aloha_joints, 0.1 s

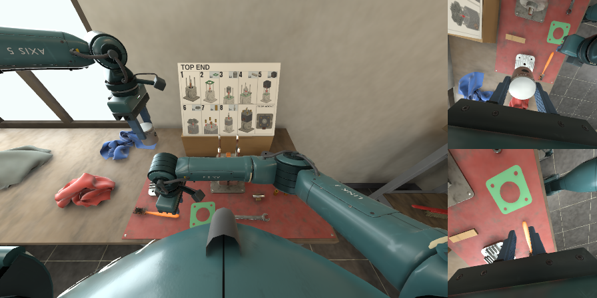R joints 62 -9 -88 86 -119 90 9, 323 154 100, 1 8 -100, -99 11 0, 27. L joints 125 45 -124 99 -67 79 -46, 474 242 303, 1 0 -100, -100 0 -1, 49. Torso joints 448. Base. Head 0 46. Camera 110 0 591, 70 0 -72, 0 -100 0
[2.175, 0.785, -2.165, 1.719, -1.178, 1.375, -0.799, 0.44, 1.081, -0.153, -1.531, 1.499, -2.079, 1.568, 0.161, 0.24, 0.448, 0.000, 0.000, 0.000, -0.001, 0.801]

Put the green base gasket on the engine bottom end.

[2.176, 0.784, -2.164, 1.720, -1.177, 1.376, -0.798, 0.35, 1.064, -0.076, -1.525, 1.579, -2.095, 1.515, 0.143, 0.61, 0.448, 0.000, 0.000, 0.000, -0.002, 0.801]
